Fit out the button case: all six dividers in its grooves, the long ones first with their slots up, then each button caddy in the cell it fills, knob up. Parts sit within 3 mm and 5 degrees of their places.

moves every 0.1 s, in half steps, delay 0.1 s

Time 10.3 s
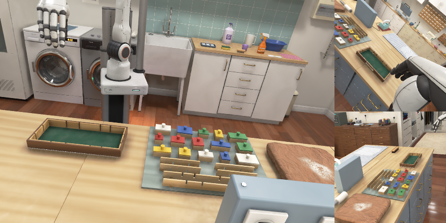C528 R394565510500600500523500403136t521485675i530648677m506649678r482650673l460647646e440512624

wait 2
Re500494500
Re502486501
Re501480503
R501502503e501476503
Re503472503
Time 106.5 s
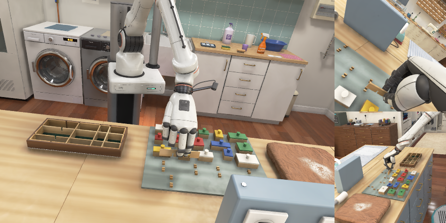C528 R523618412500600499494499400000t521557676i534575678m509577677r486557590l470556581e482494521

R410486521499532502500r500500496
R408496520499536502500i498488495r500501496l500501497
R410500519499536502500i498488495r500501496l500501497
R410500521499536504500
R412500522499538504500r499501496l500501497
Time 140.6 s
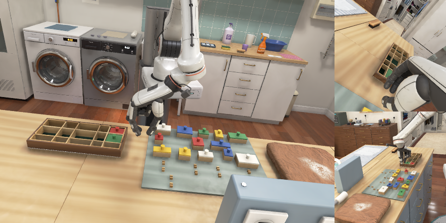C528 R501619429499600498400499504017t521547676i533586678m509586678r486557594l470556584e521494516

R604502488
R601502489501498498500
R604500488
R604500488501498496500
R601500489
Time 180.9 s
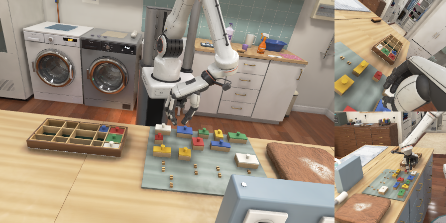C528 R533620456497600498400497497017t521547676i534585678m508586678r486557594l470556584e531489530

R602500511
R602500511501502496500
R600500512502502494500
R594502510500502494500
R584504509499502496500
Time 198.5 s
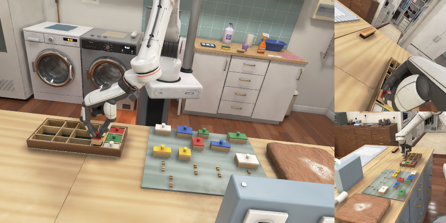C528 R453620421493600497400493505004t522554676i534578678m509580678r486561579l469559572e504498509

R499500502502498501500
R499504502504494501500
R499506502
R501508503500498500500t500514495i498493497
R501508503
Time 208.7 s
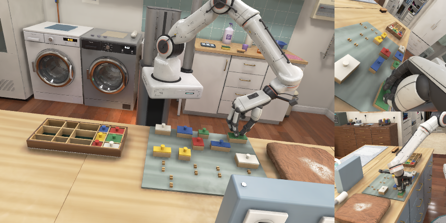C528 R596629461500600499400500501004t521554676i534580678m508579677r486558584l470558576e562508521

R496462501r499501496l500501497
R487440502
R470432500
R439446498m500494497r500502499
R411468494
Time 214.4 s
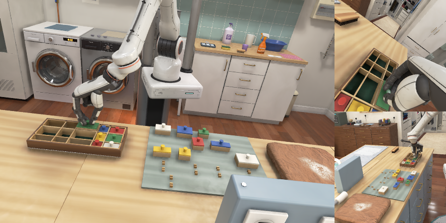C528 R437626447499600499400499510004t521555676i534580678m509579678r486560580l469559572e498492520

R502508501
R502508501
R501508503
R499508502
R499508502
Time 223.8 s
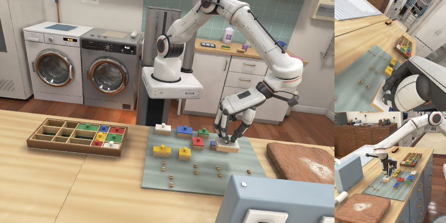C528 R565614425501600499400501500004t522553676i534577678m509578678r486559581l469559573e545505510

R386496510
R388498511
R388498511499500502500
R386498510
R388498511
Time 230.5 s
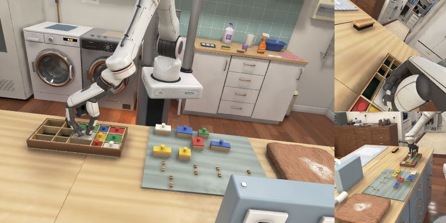C528 R436629434502600496400502498009t522550676i534580678m509580678r486561579l469560572e495496515

Rt500499500i500505500m500504500
hold
Rm500501500
R502488501i500501500
R504466501
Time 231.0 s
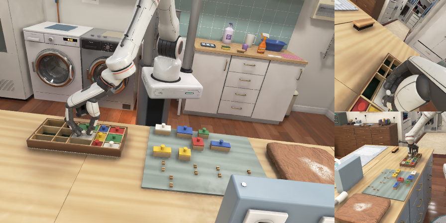C528 R436628434502600496400502497015t522548676i534585678m509584677r486561579l469560572e496496515

R523454502m500501500r500500504l500498504
R556458505t500499500r501498505
R583472506r500497510l500497508
R600486506l500499504
R604498505503502499500r499500505l502497505
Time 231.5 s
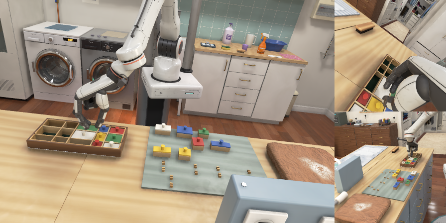C528 R453620435502600495400501498016t522547676i534585678m509585677r486557589l469557579e503491522

R606500506r500500503l502498504
R606500506r500500503
R608500507r500500503l500500502
R606500506503500499500r500500502l500501502
R606500506
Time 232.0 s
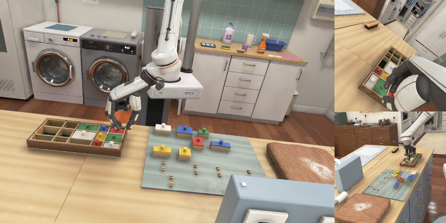C528 R479619436501600496400501499017t522547676i534585678m509585677r486558593l470555583e513489524

R606500506
R606500506
R606500506503500497500
R606502506
R604502505
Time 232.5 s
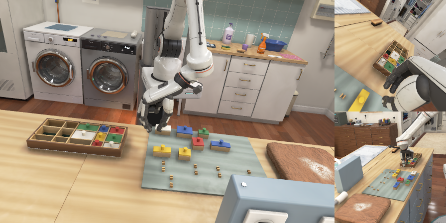C528 R508619438500600497400500499017t522547676i534585678m509585677r486558594l470556585e523490523

R604500505501502498500
R606500506
R606500506
R606500506
R604500505503500497500
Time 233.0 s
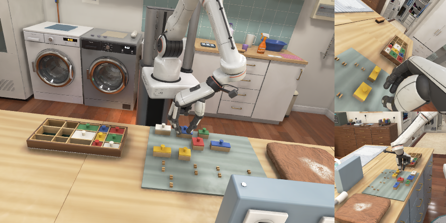C528 R540619440500600497400500500017t522547676i534585678m509585677r486558594l470556585e534494520

R604500505
R602500505
R595502506501500498500
R583504506
R564512504
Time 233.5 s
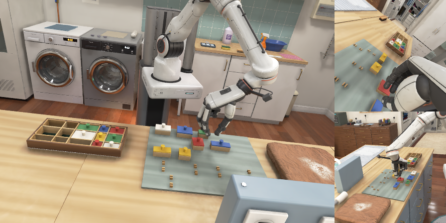C528 R565620442499600499400499501017t522547676i534585678m509585677r486558594l470556585e547501517

R542522502
R521522501
hold
R499500502
hold
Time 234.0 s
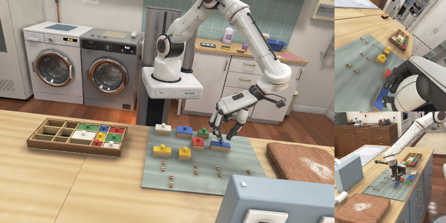C528 R573624442500600499400500501017t522547676i534585678m509585677r486558594l470556585e551504515

hold
hold
R496498501
hold
R495496502
hold
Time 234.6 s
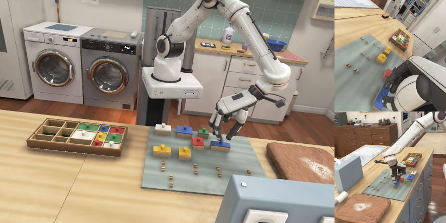C528 R573624442501600499400501501017t522547676i534585678m509585677r486558594l470556585e550504515

R496498501
hold
R497500501
R497504503
R495510502
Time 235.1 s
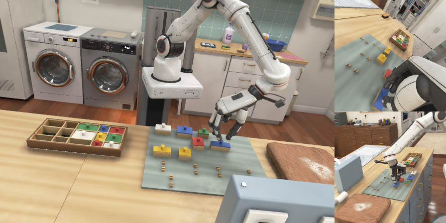C528 R572625442500600499400500501017t522547676i534585678m509585677r486558594l470556585e550504515

R495518502
R497520501
R499520502
R497514501
R497506503
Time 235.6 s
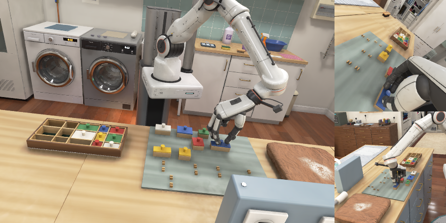C528 R572629442500600499400501501016t521547676i534585678m509585677r486558594l470556585e552506513

R497502503
hold
Ri499500500
Rt500502500i499498500m500498500
Rt500504500i500496500m500496500
Ri500496500
Rt500505500i500495500m500496500
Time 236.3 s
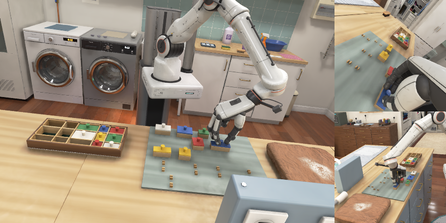C528 R573629442501600499400501501012t522549677i534582678m509583678r486558594l470556585e552506513

Rt500505500i500495500m500501500
Rt500506500i500500499m500501500
Rt500507500i500501500
Rt500507499
Rt500505498i499498499m500498499
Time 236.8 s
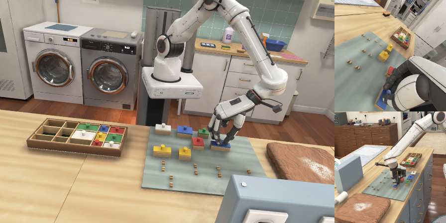C528 R573629442501600499400501501009t522553678i534582678m509584678r486558594l470556585e552506513

Rt501510496i499494498m500495498r500500497l500500498
R495502502t501515494i498491496m499491496r500500496l501500496
Rt502518494i498490497r500500496
Rt501516494r500500496l501501496
Rr500500496l501501496
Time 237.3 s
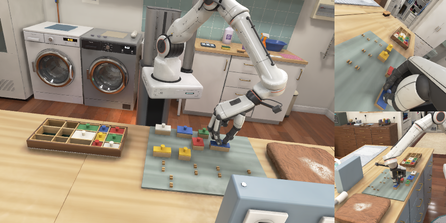C528 R572629442501600499400501501004t522555676i534580678m508582677r486557589l470556580e552506513

Rr500500496
Rr499501496l500501497
Rr499501496l500501497
hold
R497498501t501516495r500501496l500501497
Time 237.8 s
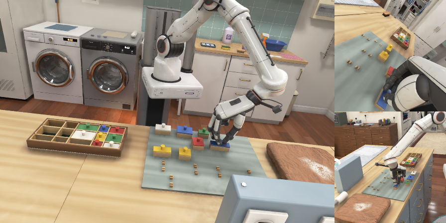C528 R572629442501600499400501501004t521555676i533580678m508582677r486558583l470558575e552506513

R497482501
R496462501
R485440499r500502499l500501499
R471432498
R441446494
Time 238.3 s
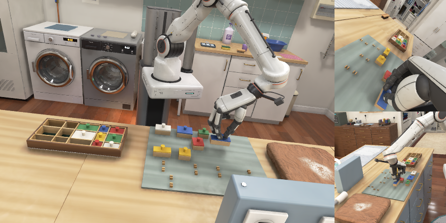C528 R569618441501600499400501501004t521555676i533580678m508582677r486560580l469559572e547501517

R412468490
R396488488
R393496490
R391498489
R392498487
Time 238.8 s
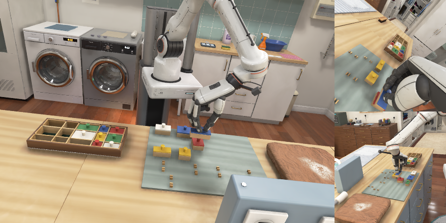C528 R540614437502600499400502501004t521556676i533580678m508582677r486560580l469559572e534494520

R394498488499498502500
R394498488
R394498488497500501500
R394500488
R394498488
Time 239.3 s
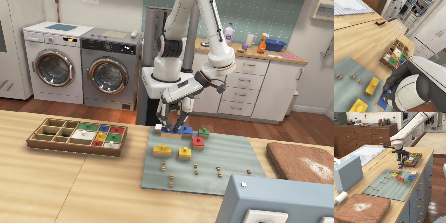C528 R511614433502600499400502500004t521556676i533580678m508582677r486560580l469559572e524491522

R392498487
R394500488499498504500
R394500488
R397498487497500501500
R397498487497500501500
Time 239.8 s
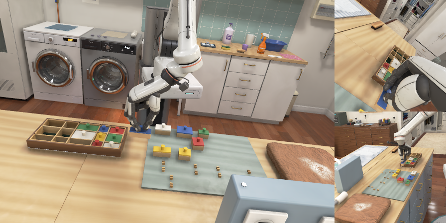C528 R485614429502600499400502499004t521556676i533580678m508582677r486560580l469559572e514491521

R394500488
R394500488
R395498486
R395498486497498503500
R398500487
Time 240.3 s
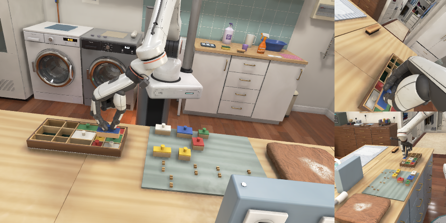C528 R454615425503600498400503497004t521556676i533580678m508582677r486560580l469559572e504493517

R405500487
R420506491
R437514492
R462522495
R482524496
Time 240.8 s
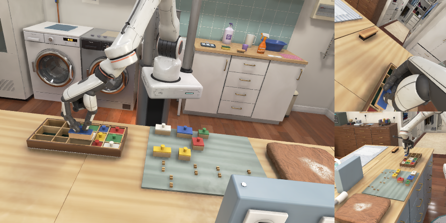C528 R437618422502600498400502497004t521556676i533580678m508582677r486560580l469559572e496497512

R496516501
hold
hold
Rt501515495m500492497r499501499
hold
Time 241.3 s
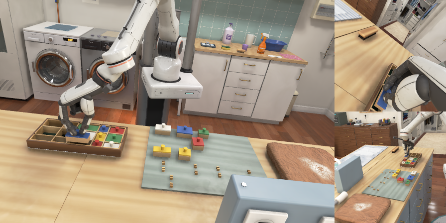C528 R436620422501600498400501498004t521555676i533580678m508582677r486561579l469559572e496498511

hold
R503498503
hold
R504498501
hold
hold
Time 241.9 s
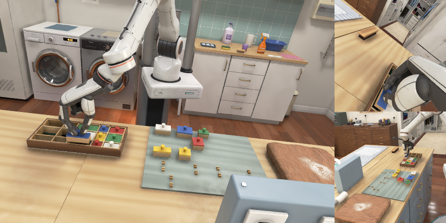C528 R437620422501600498400501498004t521555676i533580678m509582677r485561579l469559572e496498511

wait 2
R501502503499502497500
R501504503499502496500
R499506502499502497500
R499508502
R501508503
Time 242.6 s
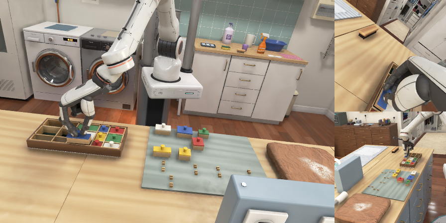C528 R437622422503600497400503499004t521555676i533580678m509582677r485561579l469559572e495499510

R501508503
R501508503
R501508503
R502508501
R502508501
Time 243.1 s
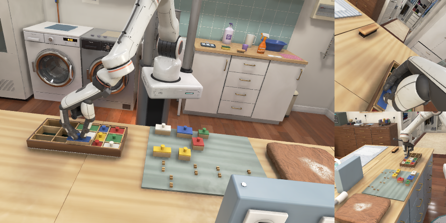C528 R437625422503600497400503499004t521555676i533580678m509582677r485561579l469559572e495500509

R501508503
R501508503
R501508503
R501506503
R501506503
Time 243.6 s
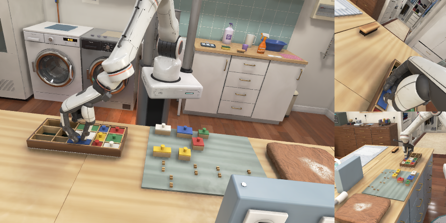C528 R437627422503600497400503499004t521555676i533580678m509582677r485561579l469559572e495501508

R499508502
R499508502
R501498503
hold
hold
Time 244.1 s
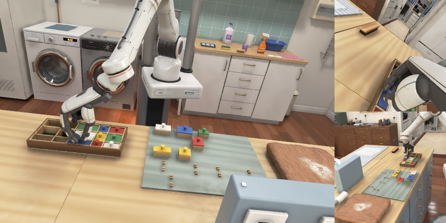C528 R437628422503600497400503499004t521555676i533579677m509582677r485561579l469559572e495501508

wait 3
Rt501507498i499496499m500496499
Rt500501500i500499500m500499500
Rt500499500i500501500m500501500
Rt500499500i500502500m500502500
Rt500499500i500503500m500503500
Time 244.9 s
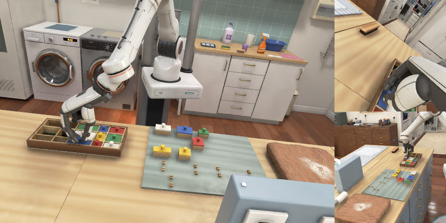C528 R437628422503600497400503499007t520553677i533579678m508583678r485561579l469559572e495501508

Rt500498500i500504500m500503500
Rt500497499i500505500m500504499
Ri500505500
Rm500500499
Rm500497500
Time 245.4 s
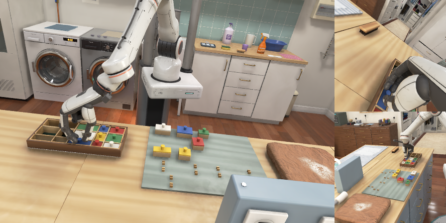C528 R437628422503600497400503499015t520550676i533585677m509588677r485561579l469559572e495501508

R501486503r501500500l499500500
R506468502
R525458502t501498501i500499501m500500501r501498505l501497503
R554464502r499498505l501498504
R580476503502500501500i500499500r500496506l502498508
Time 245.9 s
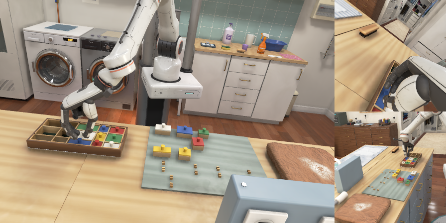C528 R440622422503600496400503499016t521548676i533586678m509585678r487559582l468558574e498498511

R597488503r499498508l501499505
R603496503502500501500
R603500503i500501500r500501505l500500502
R601500502r500500503l500500502
R601500502r500500503l501500502
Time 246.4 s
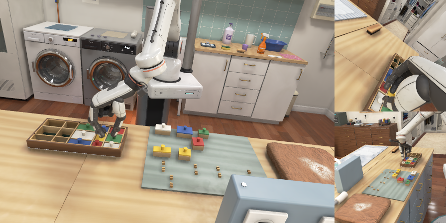C528 R469620422501600497400501499017t521547677i533585678m509585678r486557592l469556581e509495513

R603500503503502499500l501500502
R603500503l501500502
R603500503
R603500503l500499502
R601500502503500499500
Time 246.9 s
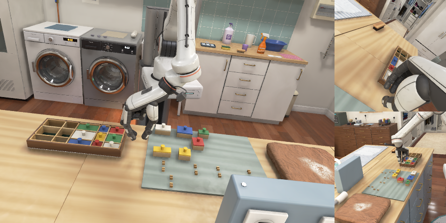C528 R495619423501600498400501501017t521547677i533586678m509585678r486557594l470556584e519495513

R601500502
R601500502
R599500501501500498500
R589502502
R580504503501500498500
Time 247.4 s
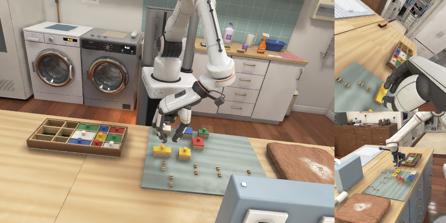C528 R525620424500600498400500501017t521547677i533586678m509585678r486557594l469555585e530498511

R561512502
R538520501501500498500
R519522500
hold
R499500502
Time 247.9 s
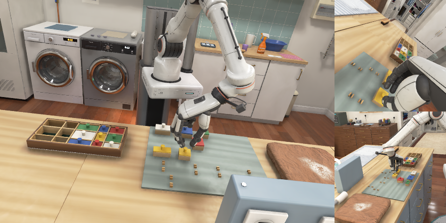C528 R535624424500600499400500501017t521547677i533586678m509585678r486557594l469555585e535502508

hold
hold
hold
hold
R496498501
hold
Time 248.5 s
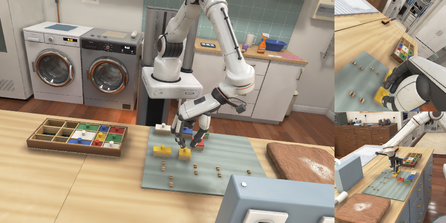C528 R534624424500600499400500501017t521547677i533586678m509585678r486557594l469555585e534502508

hold
hold
R499506502
R497512501
R497518501
R497520503
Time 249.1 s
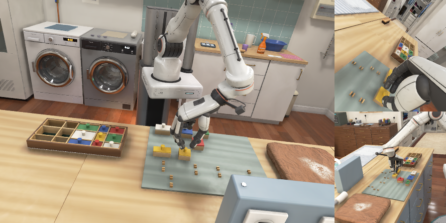C528 R534626424500600499400500501017t521547677i533586678m509585678r486557594l469555585e535503507

R499518504
R499514502
R499508502
hold
hold
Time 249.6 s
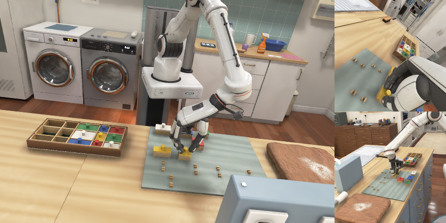C528 R534629424500600499400500501016t521547677i533585678m508585678r486557594l469555585e535504506

Rt500506499i500497500m500496500
hold
Rt500505500i500496500m500495500
Rt500504500i500496500m500495500
Rt500501500i500496500m501500500
Rt500499500i500496500
